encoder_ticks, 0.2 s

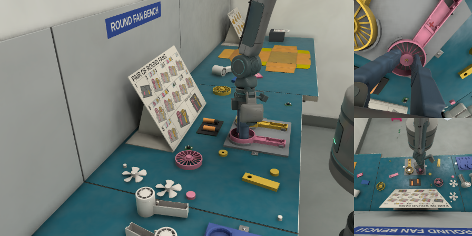R joints -3 49 120 26 16 -50, 454 51 31, -7 12 -99, -46 88 14, 29. Torso joints 256. Base. Camera 203 977 594, 43 -77 -46, -88 -48 -3
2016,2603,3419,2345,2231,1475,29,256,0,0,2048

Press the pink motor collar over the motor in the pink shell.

2016,2602,3419,2341,2232,1478,39,256,0,0,2048
